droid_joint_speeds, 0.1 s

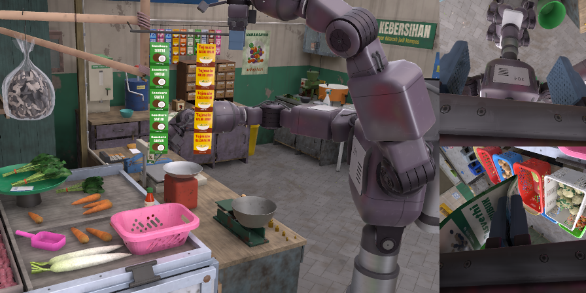R joints 76 50 -66 64 -72 43 -108, 808 -200 1190, 53 56 -64, -55 -34 -76, 2. L joints 153 38 -128 58 -22 105 -146, 525 68 1617, 0 0 -100, 0 -100 0, 94. Torso joints 319. Camera 455 1396 1727, 7 -95 -30, -99 -9 5

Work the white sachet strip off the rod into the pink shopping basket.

[0.34, -0.25, -0.40, -0.38, -0.25, 0.57, 0.37, 1.00, 0.00, 0.01, 0.00, 0.01, 0.00, 0.00, 0.00, 0.00, 0.000]
